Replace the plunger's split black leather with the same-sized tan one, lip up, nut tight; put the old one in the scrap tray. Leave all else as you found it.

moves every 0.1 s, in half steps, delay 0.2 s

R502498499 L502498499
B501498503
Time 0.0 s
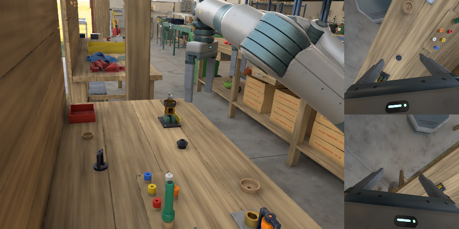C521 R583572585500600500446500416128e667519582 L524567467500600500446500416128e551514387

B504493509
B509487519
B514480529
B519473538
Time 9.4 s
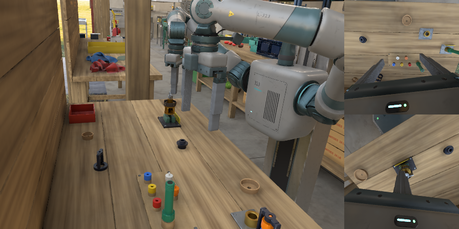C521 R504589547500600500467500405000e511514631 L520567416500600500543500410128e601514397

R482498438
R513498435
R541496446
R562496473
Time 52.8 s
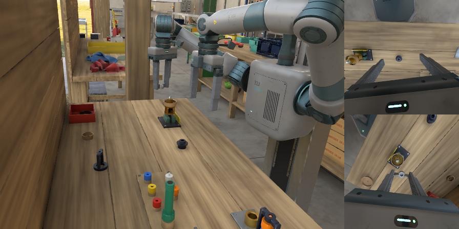C521 R494583544499600500430499429051e500527628 L531578481499600500543501410128e587501418

hold
hold
hold
hold
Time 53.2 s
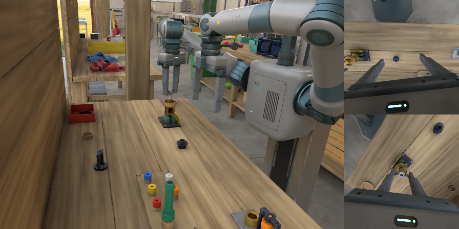C521 R502589542500600500433500426051e500528626 L532578478500600500543500410128e589502415

hold
hold
R502500499
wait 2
R502504500
R502510499
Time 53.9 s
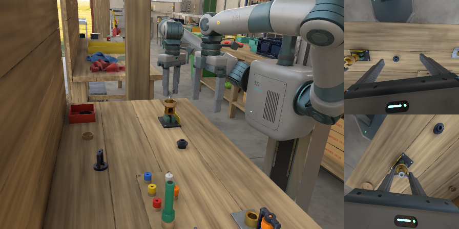C521 R502589542500600500433500426051e500528626 L532578478500600500543500410128e589502416

R502516499
R502518499500508500500
R502512500500544500500
R502506500500586500500e508484500
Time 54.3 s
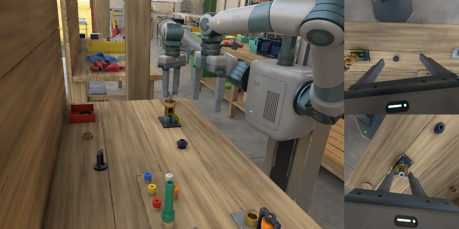C521 R502591542500600500433500426051e499528626 L532578478500600500543500410128e589502416

R500502498500620500500 L502498499
R500502498500636500500e516468500
R500502498500642500500
R500502498500638500500e519466498
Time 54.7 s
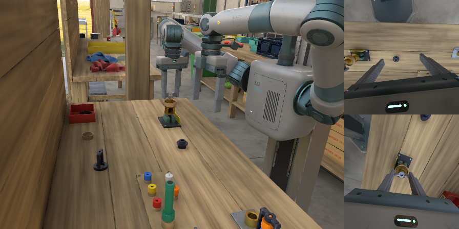C521 R502592542500600500408500462051e500527626 L532578478500600500543500410128e589502416

R500502500500602500500
hold
hold
hold
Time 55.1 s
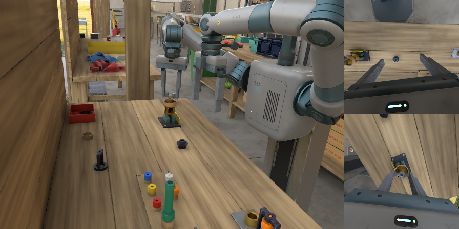C521 R502592542500600500404500528051e503521626 L532578478500600500543500410128e589502416

hold
hold
R502498500
hold
hold
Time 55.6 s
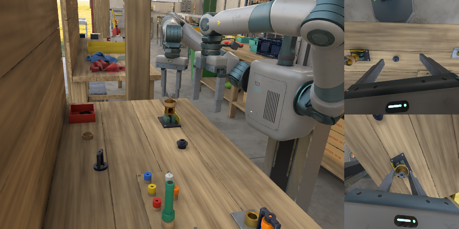C521 R502592542500600500406500534051e504521626 L532578478500600500543500410128e589502415

hold
R502498500500500500500
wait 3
R502498500500500500517
hold
hold
R509490514
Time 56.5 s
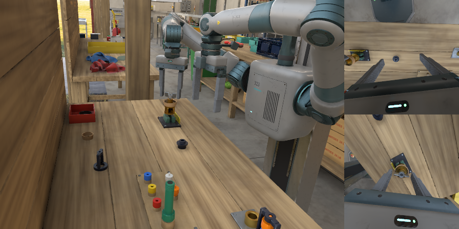C521 R502592542500600500406500534068e504521626 L532578478500600500543500410128e589502416

R516478537
R518474545
R515478534
hold
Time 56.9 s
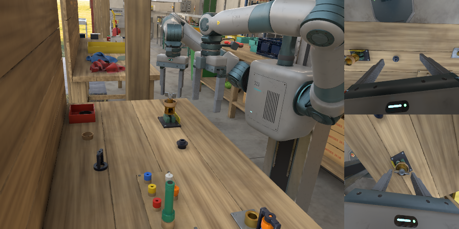C521 R503591545500600500406500534068e505521628 L532578478500600500543500410128e589502416

hold
R502498500
R502498500500500500460
R502498500500500500460
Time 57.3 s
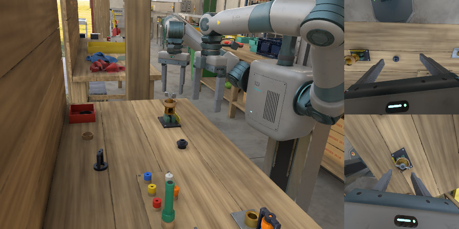C521 R504589548500600500406500534068e507521633 L532578478500600500543500410128e589502416

R502498500500500500460
hold
hold
hold
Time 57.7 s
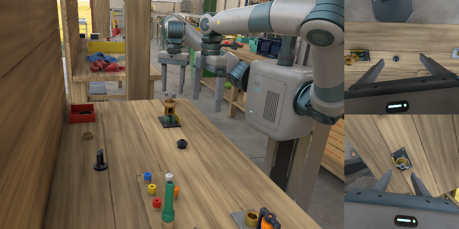C521 R504589548500600500406500534068e507522633 L532578478500600500543500410128e589502416

R502498499500500500462
hold
hold
hold
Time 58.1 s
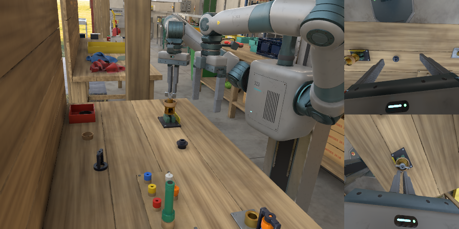C521 R504589548500600500406500534000e507522633 L532578478500600500543500410128e589502416

hold
R512498494
R522498487
R529498472
R529498455
R513498444e487476441
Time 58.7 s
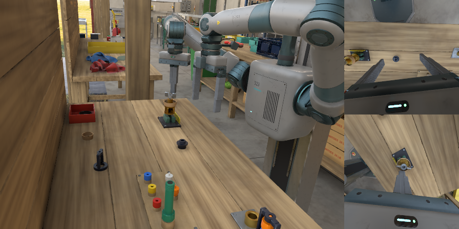C521 R505589547501600500406500534000e506521632 L532578478500600500543500410128e589502416

R490500438e484480437
R465500447
R445500464
R437500496
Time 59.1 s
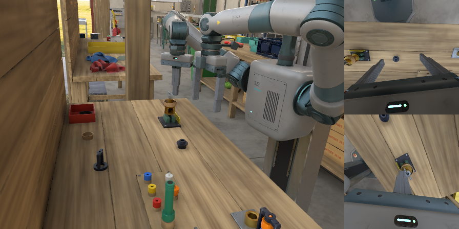C521 R507589539501600500406500534000e505517624 L532578478500600500543500410128e589502416

R440498527
R459498552
R488500567500500502500
R522500563e521512558
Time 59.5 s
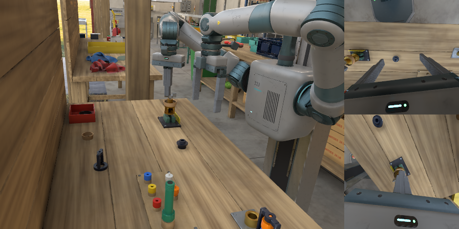C521 R497589538501600500406501534000e503519622 L532578478500600500543500410128e589502416

R550500549
R565498519
R569498487
R555498459
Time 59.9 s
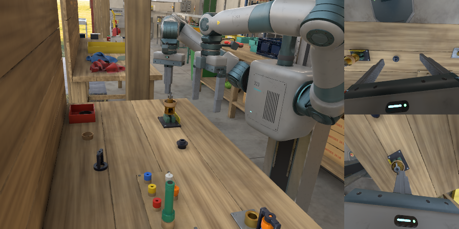C521 R500589547500600499406500534000e505522631 L532578478500600500543500410128e589502415

R531498437
R499498434
R469498441e481490442
R449498463
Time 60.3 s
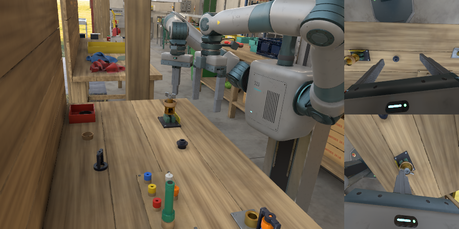C521 R507589542500600501406499534000e506519627 L532578479500600500543500410128e589502416

R436500493
R444500528
R459500552
R489500565
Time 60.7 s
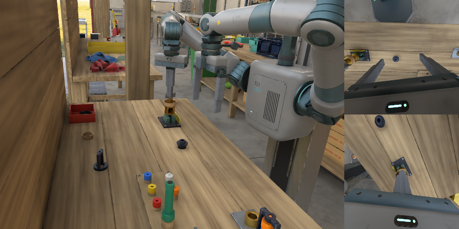C521 R500589536501600500406501534000e503518621 L532578478500600500543500410128e589502416

R522498565
R549498546e521502542
R567498520
R565498486
